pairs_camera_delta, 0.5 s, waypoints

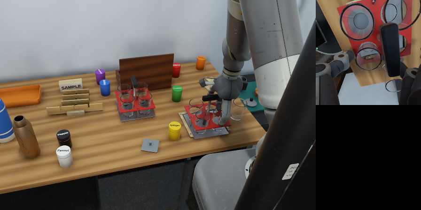R 239 31 1033, -5 76 64, 6 -64 76, 62, tips 0 -44 176, 30 114 166, 0 42 178, -30 113 166. Base. Camera 761, 4 -77 -64

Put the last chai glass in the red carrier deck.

position x=+1 y=-12 z=-10 grip=+5 thumb thumb_x=+0 thumb_y=-3 thumb_z=+0 index index_x=+0 index_y=+11 index_z=-8 middle middle_x=+0 middle_y=+3 middle_z=+0 ring ring_x=+0 ring_y=+11 ring_z=-8 | base forward=+0 left=+0 turn_left=+0.0
